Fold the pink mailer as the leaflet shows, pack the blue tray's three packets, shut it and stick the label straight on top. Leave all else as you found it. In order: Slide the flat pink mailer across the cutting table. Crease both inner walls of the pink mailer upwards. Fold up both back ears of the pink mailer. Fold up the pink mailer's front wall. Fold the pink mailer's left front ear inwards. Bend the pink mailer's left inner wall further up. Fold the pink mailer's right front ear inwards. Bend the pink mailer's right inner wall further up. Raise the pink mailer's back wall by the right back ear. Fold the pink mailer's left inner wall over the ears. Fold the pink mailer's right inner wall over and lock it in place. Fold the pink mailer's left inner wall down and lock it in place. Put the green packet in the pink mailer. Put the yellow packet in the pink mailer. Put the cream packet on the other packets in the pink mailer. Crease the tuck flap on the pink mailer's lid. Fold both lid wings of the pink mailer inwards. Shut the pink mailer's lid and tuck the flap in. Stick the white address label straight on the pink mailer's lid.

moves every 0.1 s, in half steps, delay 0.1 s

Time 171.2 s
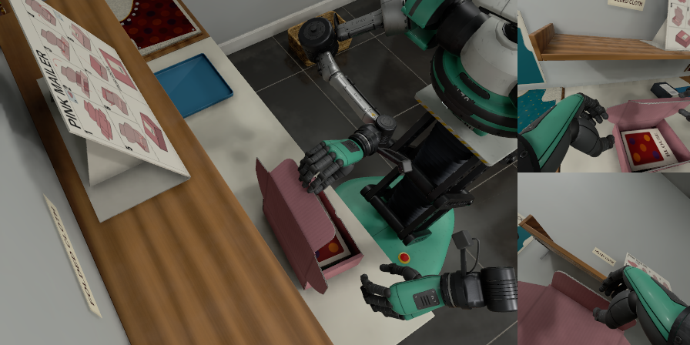C559 R534703364433551447457414472032t515524625i521570625m504570625r488570621l472572609e542701475 L562709315465574557584497554031t515476624i521430625m504430625r487430621l473428609e666718327

R540472547505502496500e498494519
R504472551522506472500e491474528
R473472555536506454500e487458537
R461474558540506448500e486450540
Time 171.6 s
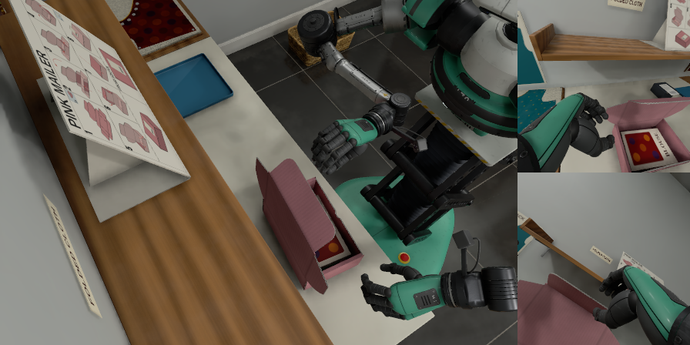C559 R539697373437562453448421466032t515524625i521570625m504570625r488570621l472572609e541698479 L562709315465574557584497555031t515476624i521430625m504430625r487430621l473428609e666718327

R450482568536502445500
R436488579527498441500
R420500589514494436500 L477506502
R411510588502494435500 L435520507500498500500
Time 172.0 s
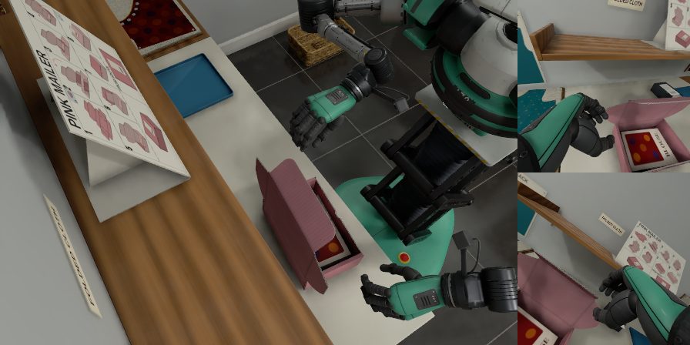C559 R529695388467589470424456452032t515524625i521570625m504570625r488570621l472572609e540689491 L562709315465574557584497555031t515476624i521430625m504430625r487430621l473428609e666718327

R408518577492492435500 L423522510
R411526555480488439500 L452514505
R417532535468488442500 L487504500
R422538522465490444500
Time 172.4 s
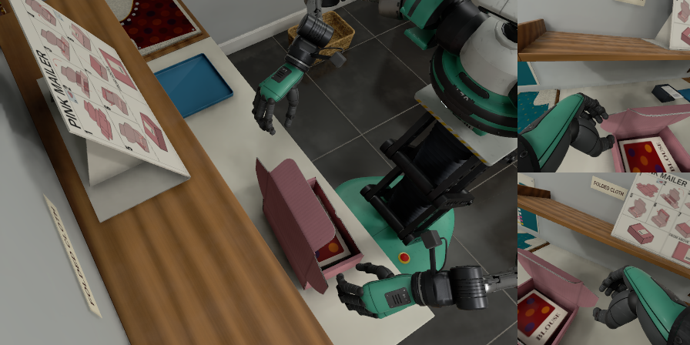C559 R512700402510592462415488448032t515524625i521570625m504570625r488570621l472572609e546685511 L550713316465574557583497555031t515476624i521430625m504430625r487430621l473428609e657718328

R430548493467492454500e499524489
R442564452476494467500e482540449
R464562437487498482500e480540439
R486538456496500491500e488524461
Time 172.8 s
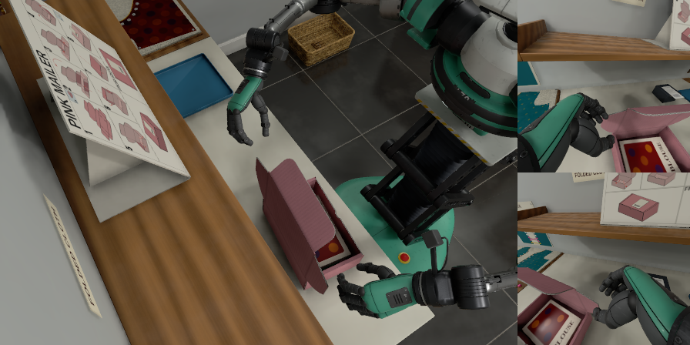C559 R500710397537575446417501445032t515524625i521570625m504570625r488570621l472572609e547690510 L551713316465574557583498555031t515476624i521430625m504430625r487430621l473428609e658718328

hold
hold
hold
hold
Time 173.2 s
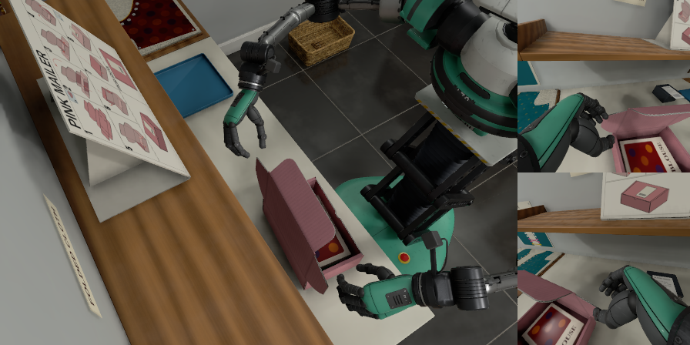C559 R499712394539574445417503445032t515524625i521570625m504570625r488570621l472572609e545693505 L551713316465574557583497555031t515476624i521430625m504430625r487430621l473428609e658718328

hold
R499500498 L499500498
R499500498 L499500498
hold
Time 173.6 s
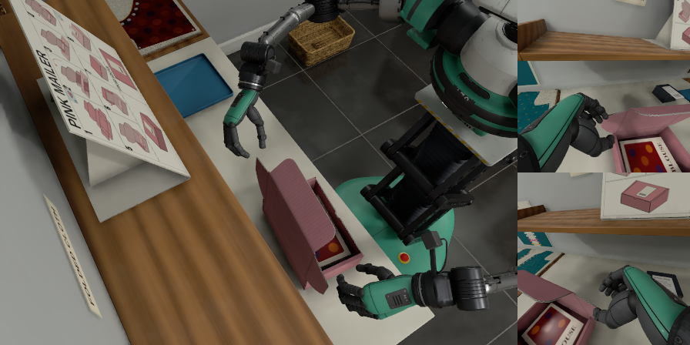C559 R499713394538574445416503445032t515524625i521570625m504570625r488570621l472572609e545693505 L551713316465574557583497555031t515476624i521430625m504430625r487430621l473428609e658718328

hold
hold
R505498506497510504500 L473496486499512503500
R510500511496520506500 L448496474496522506500
R512510503496522506500 L440504480497524508500
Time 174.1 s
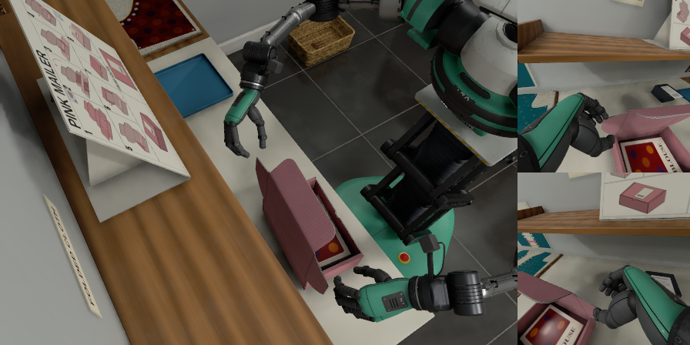C559 R499712394535574443414501449032t515524625i521570625m504570625r488570621l472572609e546692506 L548713314467574558586498551031t515476624i521430625m504430625r487430621l473428609e656717328

R513520490497516504500 L451520499496516506500
R516530477 L466532516497508504500
R518534472499502503500 L479536525
R516538468 L486538531
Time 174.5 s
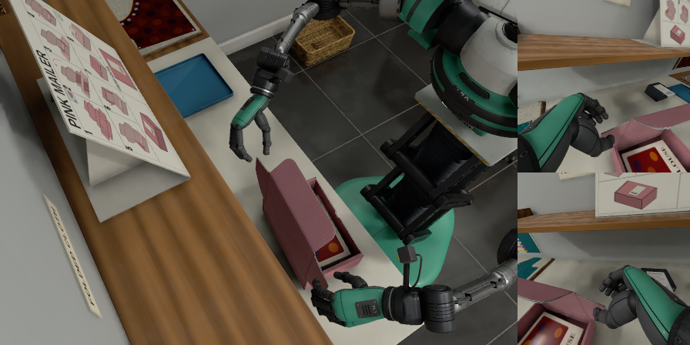C559 R502717392527574439410498457032t515524625i521570625m504570625r488570621l472572609e547693509 L539717314470574560591502542031t515476624i521430625m504430625r487430621l473428609e645714329

R515536471 L486536531
R508524481 L490522520
L495510509
L500500500
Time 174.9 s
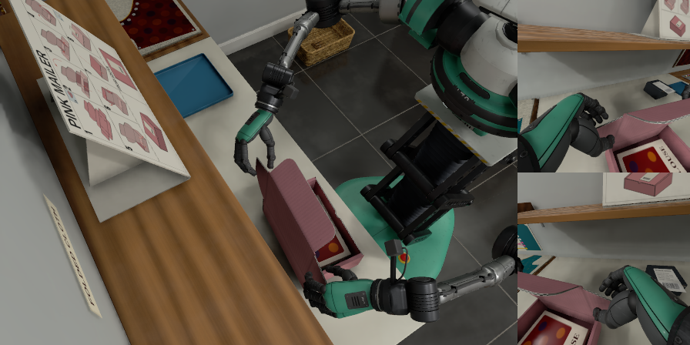C559 R504723387527574439410497457032t515524625i521570625m504570625r488570621l472572609e547697505 L536723319470574560591502542031t515476624i521430625m504430625r487430621l473428609e645717332

hold
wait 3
R501498502 L501498502
hold
hold
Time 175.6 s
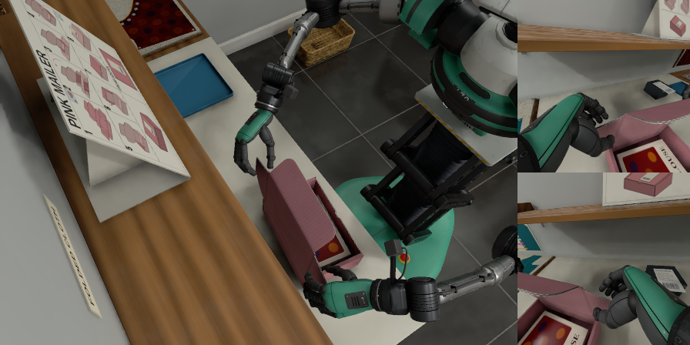C559 R504723387527574439410497457032t515524625i521570625m504570625r488570621l472572609e547697505 L536723319470574560591502542031t515476624i521430625m504430625r487430621l473428609e645717332

hold
Rt500505500i500497500m500497500r500498500l500497500 Lt500497500i500502500m500503500r500502500l500503500
Rt500507500i500495500m500495500r500496500l500495500 Lt500495500i500505500m500505500r500505500l500505500
Ri500495500m500495500l500495500 L502498499m500505500l500505500
Rt500505500i500495500m500495500r500496500l500495500 Lt500496500i500505500m500505500r500505500l500505500
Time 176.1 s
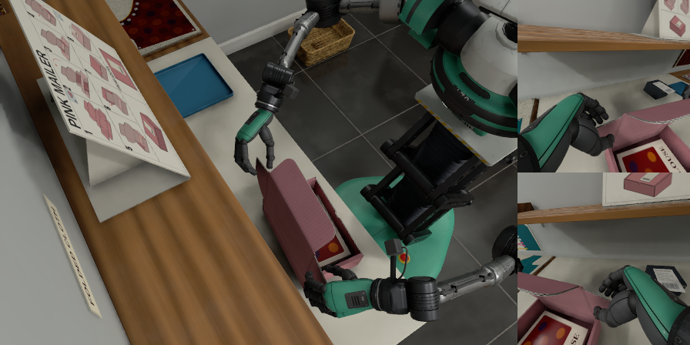C559 R504723387527574439410497457025t515528625i521568625m504568625r488568621l472570609e547697505 L536723319470574560591502542026t515474624i521432625m504433625r487432621l473430609e645717332

Rt500505500i500495500m500495500r500496500l500495500 Lt500496500i500505500m500505500r500505500l500505500
Rt500505500i500494500m500495500r500496500l500495500 Li500505500m500505500r500505500l500505500
Rt500505500i500494500m500495500r500496500l500495500 Lt499497500i500505500m500505500r500505500l500505500
Rt500505500i500494500m500495500r500496500l500495500 Lt499496500i500505500m500505500r500505500l500505500
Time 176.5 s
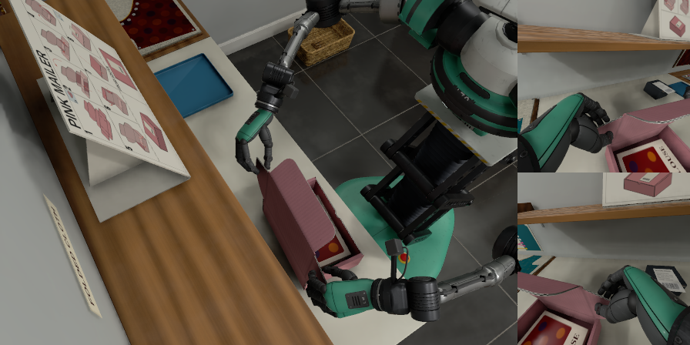C559 R504723387527574439410497457012t515534625i521561626m504561625r488563621l472563609e547697505 L537723319470574560591502542015t516469624i521439625m504439626r487439621l473437609e646717332

Rt500505500i500494500m500495500r500496500l500495500 Lt500496500i500505500m500506500r500505500l500505500
Rt500506500i500494500m500495500r500496500l500495500 Lt500496500i500505500m500506500r500505500l500505500
Rt500504500i500495500m500494500r500496500l500495500 Lt500496500i500506500m500506500r500505500l500505500
Rt500506498i500496498m500499499r500493500l500494500 Lt500496500i500505500m500500499r500504500l500504500
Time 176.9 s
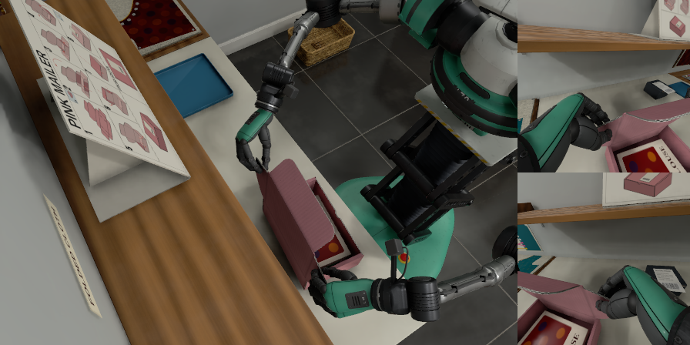C559 R504723387527574439410497457001t515539625i521555626m504555626r488558621l472557609e547697505 L536723319470574560591502542004t515464624i521445626m504446626r487445622l473443609e646717332

Rt501515494i499493496m501498498r500492500
Rt502523490i499490495m501496497 Lt501492497i499504498m500504498r500505500l500505500
Rt503523490i499489495r500497499 Lt502485494i499509496m500506498
Ri499488495r501496498 Lt502479491i499512494m501507498r501504498
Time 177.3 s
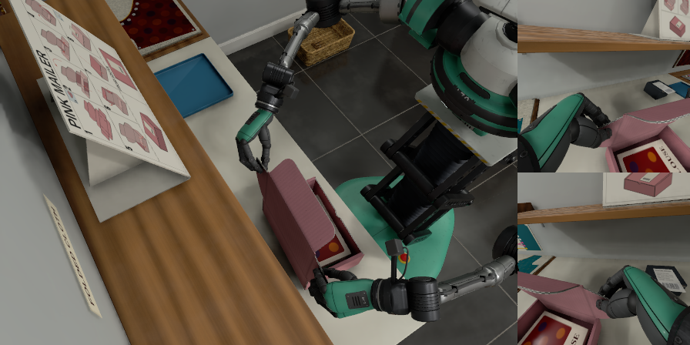C559 R504723387527575439410497457000t515541625i521554625m504554625r487553622l472551609e547697505 L537723319470574560591502542000t515462625i521447626m504447625r487449622l472448610e646717332

Rr501495498 Lr501504498
Rt502521491r501496498
Lr501503499
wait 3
R501498502499504498500 L501500502500498500500
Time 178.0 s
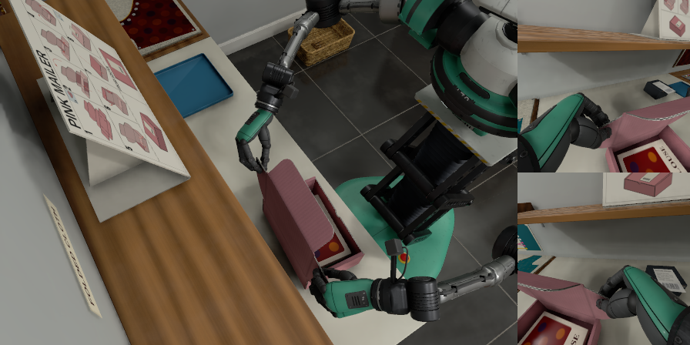C559 R504723387527575439410497457000t515541624i520554625m504554625r488552622l472551609e547697505 L536723319470574560591503542000t516461624i521448625m505449625r487451622l473451609e646717332

R508500503499516498500 L506500504500484500500
R515500504500530500500 L514500507503468501500
R520500506498538501500 L518500509503460501500
R520500504498540501500 L519500511503458501500
